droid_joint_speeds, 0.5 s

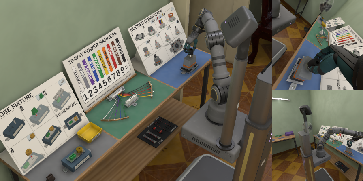R joints 31 30 -21 75 39 100 -126, 398 -225 126, -2 0 -100, 27 96 -1, 26, tips 13 18 105, 18 56 106, 3 57 105. Torso joints 416. Base. Camera -548 1381 1372, 50 -58 -64, -77 -63 -2

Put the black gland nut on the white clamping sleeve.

[0.00, 0.01, 0.00, 0.01, 0.00, -0.02, -0.01, 0.85, 0.000, 0.000, 0.000, 0.000, 0.000, 0.000, 0.000, 0.000, 0.000, 0.000, 0.000, 0.000, 0.000]
